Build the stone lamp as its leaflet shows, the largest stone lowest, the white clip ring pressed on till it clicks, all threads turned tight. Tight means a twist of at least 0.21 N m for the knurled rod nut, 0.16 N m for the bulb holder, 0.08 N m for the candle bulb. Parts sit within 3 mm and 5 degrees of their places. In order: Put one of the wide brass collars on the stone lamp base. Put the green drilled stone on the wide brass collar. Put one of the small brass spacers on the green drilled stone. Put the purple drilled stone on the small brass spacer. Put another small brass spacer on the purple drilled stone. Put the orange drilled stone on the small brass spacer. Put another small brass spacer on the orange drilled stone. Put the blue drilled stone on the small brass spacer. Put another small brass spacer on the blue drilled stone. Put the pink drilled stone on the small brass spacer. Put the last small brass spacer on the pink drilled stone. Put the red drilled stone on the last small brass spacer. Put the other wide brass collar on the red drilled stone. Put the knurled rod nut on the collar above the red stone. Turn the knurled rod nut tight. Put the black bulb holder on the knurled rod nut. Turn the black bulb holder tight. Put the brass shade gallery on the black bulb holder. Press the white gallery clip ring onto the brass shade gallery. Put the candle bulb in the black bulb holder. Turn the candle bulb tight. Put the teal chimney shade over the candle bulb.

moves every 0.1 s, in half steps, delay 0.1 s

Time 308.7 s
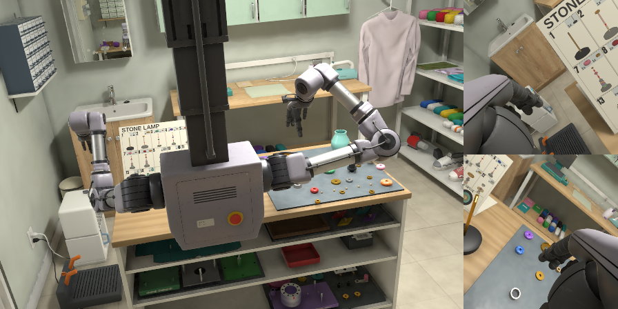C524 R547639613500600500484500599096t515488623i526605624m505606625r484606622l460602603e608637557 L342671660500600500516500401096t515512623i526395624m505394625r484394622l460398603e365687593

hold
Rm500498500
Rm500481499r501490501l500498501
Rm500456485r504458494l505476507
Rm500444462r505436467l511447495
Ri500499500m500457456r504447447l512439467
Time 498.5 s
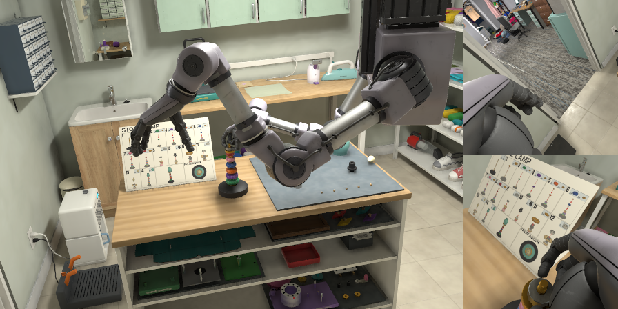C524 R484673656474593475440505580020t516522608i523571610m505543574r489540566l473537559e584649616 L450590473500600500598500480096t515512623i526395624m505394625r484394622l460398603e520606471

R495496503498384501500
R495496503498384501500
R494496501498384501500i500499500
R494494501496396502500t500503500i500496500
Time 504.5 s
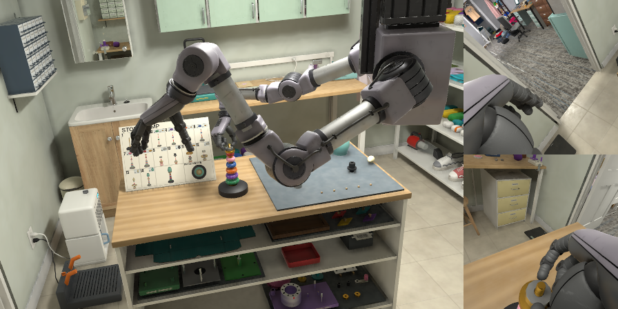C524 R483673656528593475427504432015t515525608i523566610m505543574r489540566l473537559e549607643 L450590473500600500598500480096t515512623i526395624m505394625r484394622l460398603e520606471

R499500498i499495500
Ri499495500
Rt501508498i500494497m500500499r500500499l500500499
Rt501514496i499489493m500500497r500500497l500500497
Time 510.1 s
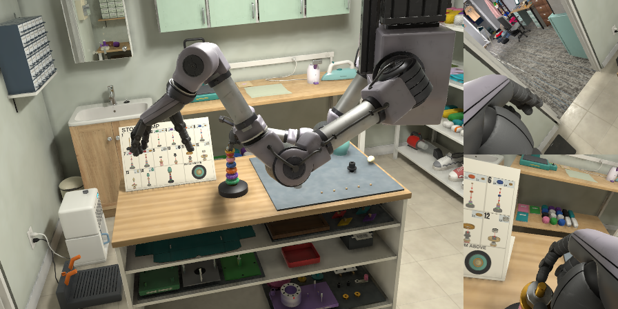C524 R484673656462593504518504598012t513527608i522563610m505545563r488543556l472540551e573645604 L450590473500600500598500480096t515512623i526395624m505394625r484394622l460398603e520606471

R499502498500506500500
R498502496497524499500
R500502496497538499500i499480486
R500500496500532500500
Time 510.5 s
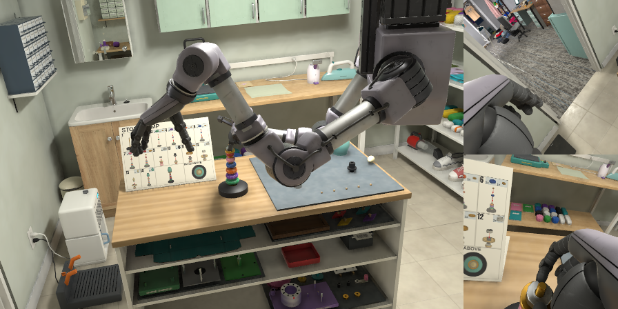C524 R484673656463593507528504596012t513527608i522563611m505545563r488543556l472540551e572644603 L450590473500600500598500480096t515512623i526395624m505394625r484394622l460398603e521606471

hold
hold
hold
R501502497500524500500
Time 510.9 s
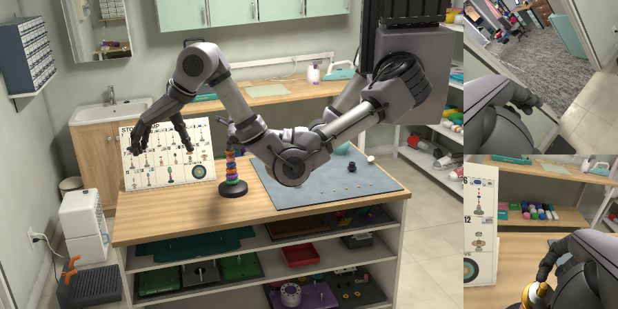C524 R484673656464593510536504593012t513527608i522564611m505545563r488543556l472540551e569642603 L450590473500600500598500480096t515512623i526395624m505394625r484394622l460398603e520606471

R500502496500542500500
R502502495499534498500
hold
R505502496t505516494i499479484
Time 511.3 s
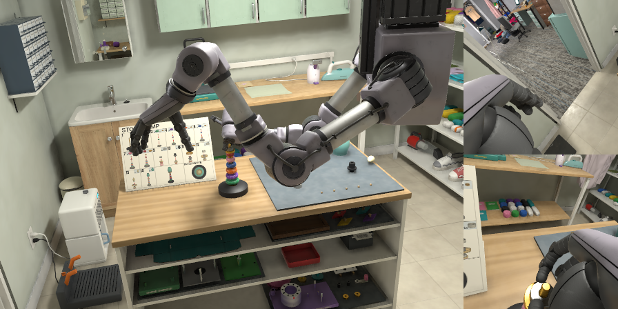C524 R483673656466593517553504584012t519527608i522563611m505545563r488543556l472540551e564638603 L450590473500600500598500480096t515512623i526395624m505394625r484394622l460398603e520606471

hold
hold
R505500496500496500500
R505500496500490500500t502512496i499484489
R505500496500492500500t500504499i499494497
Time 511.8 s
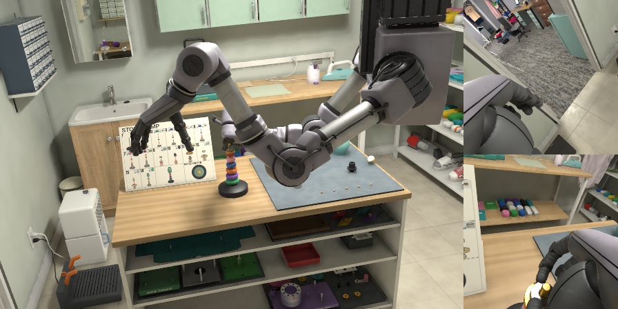C524 R483673657466593517553504585011t521527608i522563610m505545563r488543556l472540551e563638603 L450590473500600500598500480096t515512623i526395624m505394625r484394622l460398603e520606471

Rt499500500i500501500
Rt499499500
Rt499498500i500501500
Rt500497500i500501500
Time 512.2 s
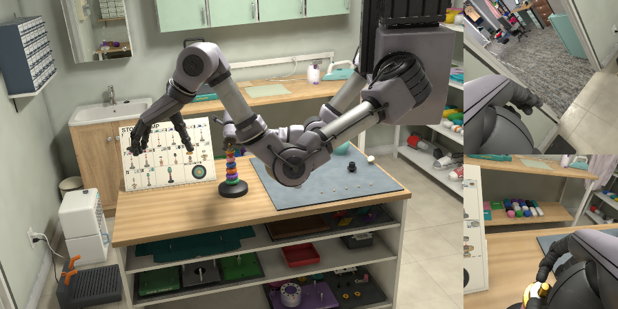C524 R483673656466593516549504587012t521528608i522565611m505545563r488543556l472540551e565639603 L450590473500600500598500480096t515512623i526395624m505394625r484394622l460398603e520606471

Rt500496499i500502499
Rt499493500i501508499m500499503r500499503l500499502
Rt497495500i501508498m500499507r500498506l500499504
Rt496498501m500499509r500497507l500499504
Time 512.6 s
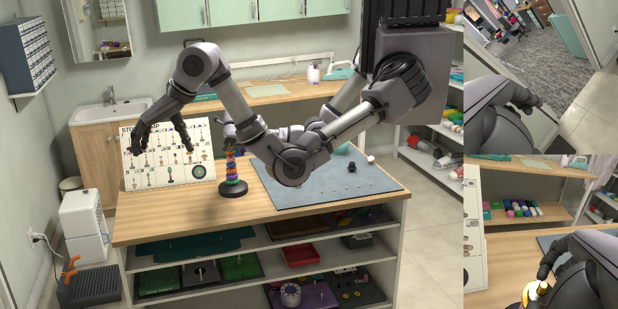C524 R484673656466593515550504587018t520523608i523568610m505544563r488543556l472540551e565639603 L450590473500600500598500480096t515512623i526395624m505394625r484394622l460398603e521606471

R504498498i500501500r500498506l500499505
R520492491498506501500t498501500i500498500m500500505r500499504l500499504
R540486486498512501500i500499501r500500503l500499504
R567490486500512500500t499502500i500499500
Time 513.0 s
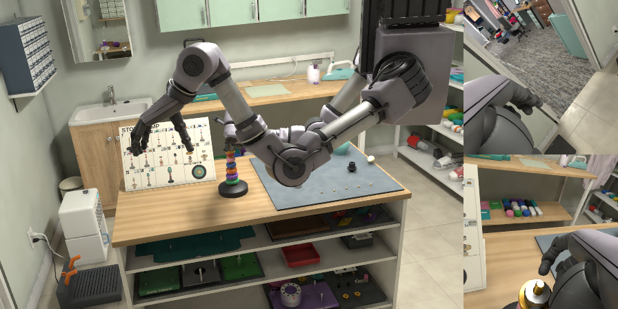C524 R485672655466593516551504586022t516521609i523573610m505543572r489540564l473538557e566640602 L450590473500600500598500480096t515512623i526395624m505394625r484394622l460398603e520606471

R589502496502508499500t500505499i500497499m500500499r500500499l500499500
R611518506500506500500t499500500i500499500m500500501r500500501l500500501
R622528516499508498500t500502499i500496499m500500499r500500499l500500499
R624532519499510498500t500498500i500501500m500500501r500500501l500500501
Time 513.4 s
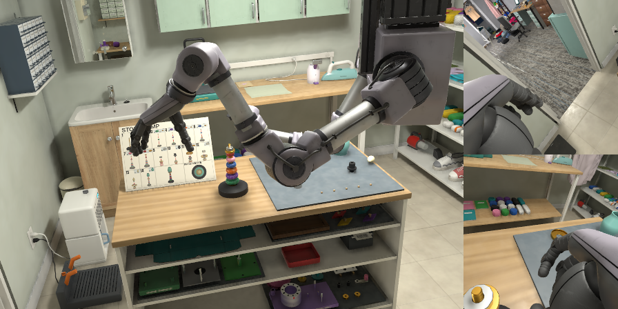C524 R504672654466593518557505582018t516524608i523570609m505543573r489540565l473538559e579648598 L450590473500600500598500480096t515512623i526395624m505394625r484394622l460398603e520606471

R627534522502510499500i500501500
R627534522502510499500
R628534519499510498500
R628534519499508498500
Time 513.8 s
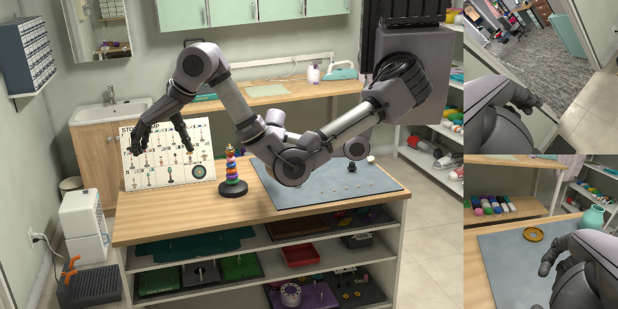C524 R531679658468592520562504578020t516522608i523571609m505543574r489540566l473538560e603656599 L450590473500600500598500480096t515512623i526395624m505394625r484394622l460398603e520606471

R628532519500508500500
R624532519500510500500
R624532519499510498500
R627532520499510498500
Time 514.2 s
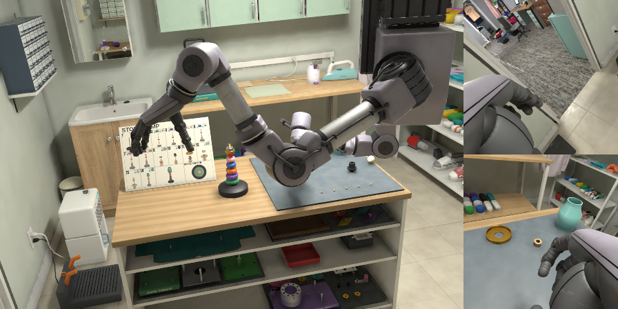C524 R558686663469592522567505574020t516522608i523571609m505543574r489540566l473538560e630656604 L450590473500600500598500480096t515512623i526395624m505394625r484394622l460398603e520606471

R627532522502510499500
R629534521502510499500
R627532520499508498500
R626532518499508498500
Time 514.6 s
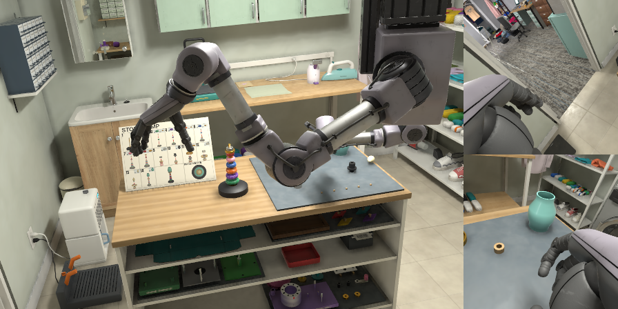C524 R585693667471592525572504569020t516522608i523571609m505543574r489540566l473538560e658646613 L450590473500600500598500480096t515512623i526395624m505394625r484394622l460398603e520606471

R624532519500508500500
R617530518500508500500
R605526517500508500500
R581520513500506500500
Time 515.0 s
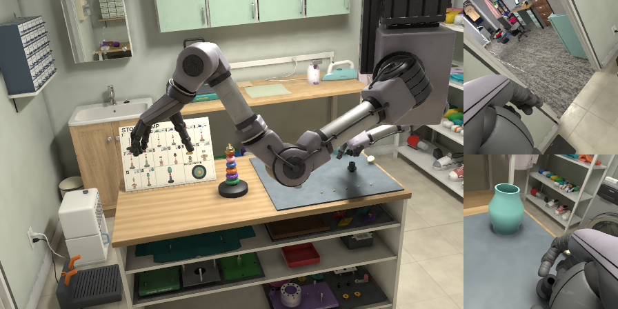C524 R612700671473593526576504565020t516522608i523571609m505543574r489540566l473538560e679627624 L450590473500600500598500480096t515512623i526395624m505394625r484394622l460398603e520606471

R559514508499504498500
R531506505
R510502502
hold
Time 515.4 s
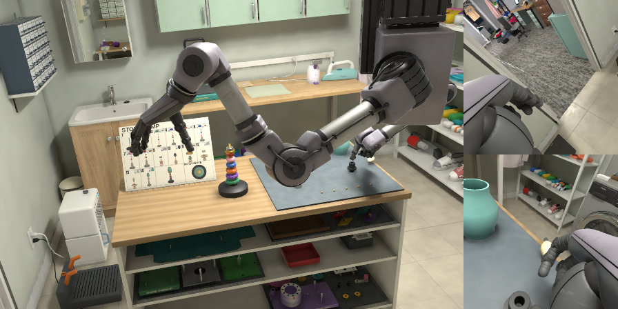C524 R625703673474593527578504562020t516522608i523571609m505543574r489540566l473538560e686618629 L450590473500600500598500480096t515512623i526395624m505394625r484394622l460398603e520606471

hold
R492512506
R484526514498502501500
R481538516
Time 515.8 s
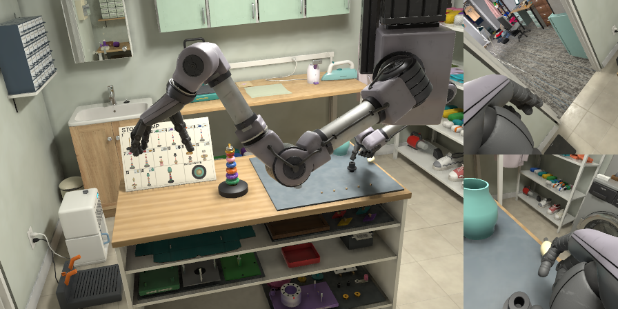C524 R625704674474593527578504562020t516522608i523571609m505543574r489540566l473538560e685619629 L450590473500600500598500480096t515512623i526395624m505394625r484394622l460398603e520606471

R485542516
R493540508
R496534502t500502500i500499500
R500524500t500505500i500495500
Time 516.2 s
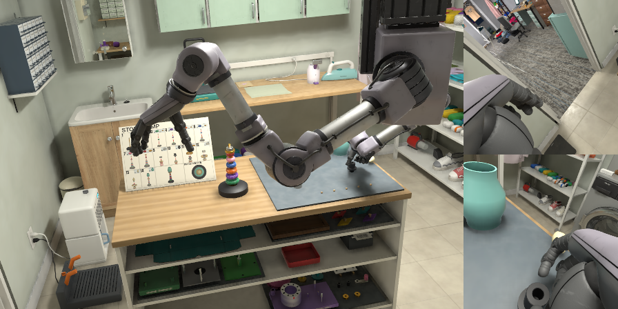C524 R621712677474593526579505562020t516522608i523571609m505543574r489540566l473538560e680626627 L450590473500600500598500480096t515512623i526395624m505394625r484394622l460398603e520606471

R500512500
Ri500496500
Ri500495500
hold
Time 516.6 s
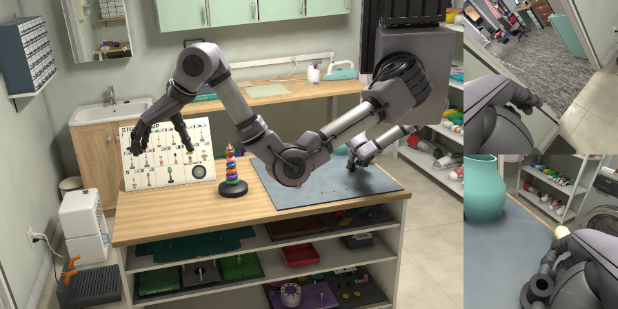C524 R621716677474593526579505562013t516527608i523567609m505543574r489540566l473538560e679628626 L450590473500600500598500480096t515512623i526395624m505394625r484394622l460398603e520606471

R500500500t500497500i500500501
Rt500500499i500499499m500500499l500500499
Rt501504498i500497498m500500497r500500497l500500498
Rt500507498i499493497l500500497
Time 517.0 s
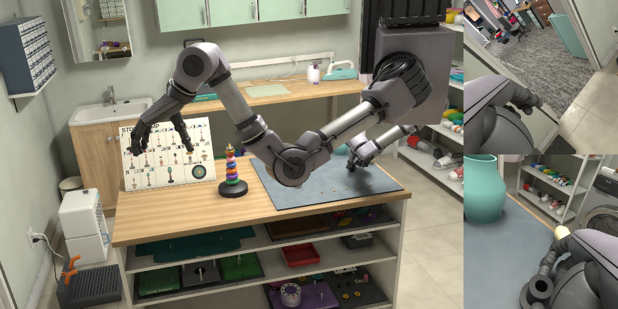C524 R621716677474593526579505562014t516525608i522565610m505543574r489540566l473538560e679628626 L450590473500600500598500480096t515512623i526395624m505394625r484394622l460398603e520606471

Rm500500497r500500497
Rt500506499m500500497r500500497l500500498
Rt501506499i499494498m500500497l500500498
Rm500500497r500500497l500500498
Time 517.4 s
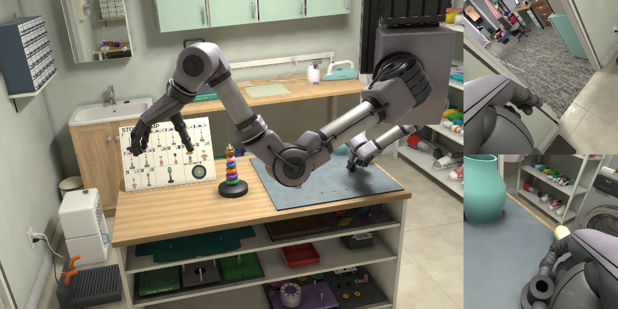C524 R621716677474593526579505562011t515527608i522563609m505543570r489540562l473538557e679628626 L450590473500600500598500480096t515512623i526395624m505394625r484394622l460398603e520606471

R500498500t502506498m500500497r500500497l500500498
R500480500m500500497l500501498
R497460499500498500500m500500497r500501497l500501498
R485452501500490500500
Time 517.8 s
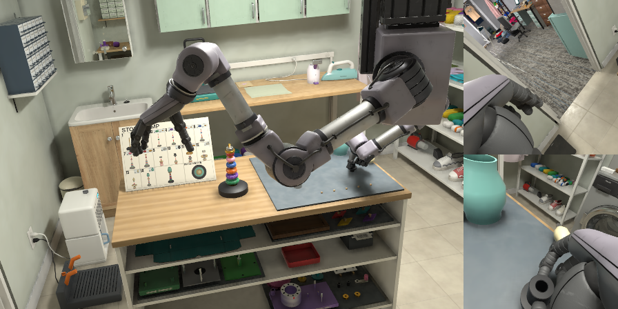C524 R621714677474593526579505562011t515527608i522563609m505543566r489540559l473538554e679627626 L450590473500600500598500480096t515512623i526395624m505394625r484394622l460398603e520606471

R465454496500478500500m500501498l500501498
R438458496500462500500m500501498r500501499
R418462494499448503500
R407464495499442503500
